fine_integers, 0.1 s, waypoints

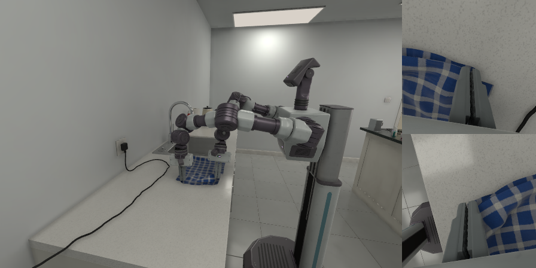R 455 244 945, 3 38 -93, 100 0 3, 2. L 626 258 921, -7 7 -99, 100 4 -7, 2. Camera 367 1038 1387, 20 -94 -26, -98 -21 1
45452,24393,94541,-20120,-20337,-4254,205,62589,25794,92129,-21095,-21876,-18,225

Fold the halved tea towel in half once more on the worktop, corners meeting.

45816,23574,95942,-20155,-20376,-4208,31,62400,25550,92663,-21220,-21869,-118,0
